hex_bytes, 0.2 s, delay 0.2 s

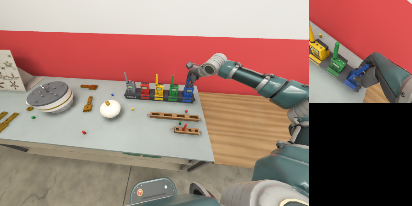R 215 429 515, -14 99 -1, -3 0 100, 13, tips 15 27 125, 15 67 126, 6 43 73, -10 41 64, -22 39 58. Base. Head -9 50. Camera 1381, 0 77 64, 100 0 0

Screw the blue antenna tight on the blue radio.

8048037F789B7F9439DCB800800800800800800800800800800800800800800800800800800800800
